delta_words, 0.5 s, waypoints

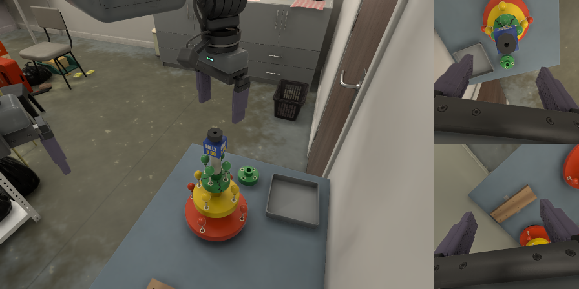R -290 280 233, 0 100 0, 77 0 64, 94. L 6 278 436, 0 100 0, -68 0 74, 94. Base. Camera 1429, 0 67 75, 100 1 0

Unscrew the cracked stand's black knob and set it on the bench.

R right 1 away 1 tipaway 0 L right 1 away 1 tipaway 0 B508495480
